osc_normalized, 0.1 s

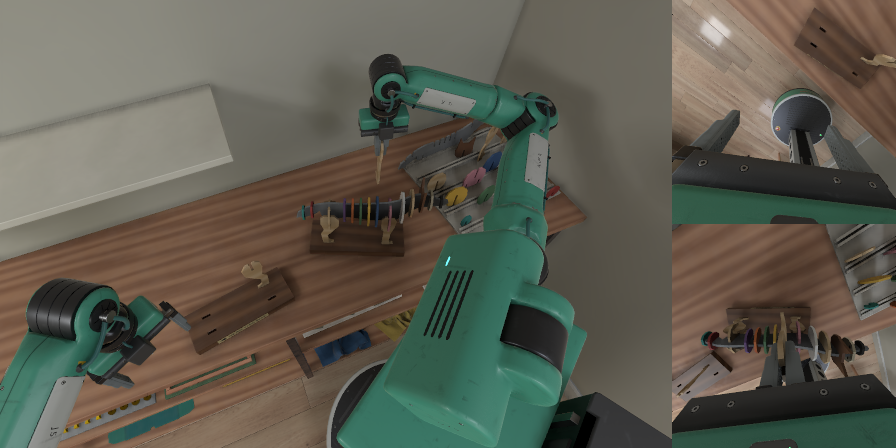R 459 -408 348, 1 -2 -100, -71 -71 0, 5. L 477 253 380, -1 0 -100, 0 -100 0, 110. Base. Camera 122 159 994, 37 -41 -83, -78 -62 -4

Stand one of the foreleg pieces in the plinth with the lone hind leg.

[0.052, 0.135, 0.004, 0.002, 0.003, 0.110, 1.00, 0.000, 0.002, -0.001, 0.000, 0.000, 0.000, -1.00, 0.000, 0.000, 0.000]
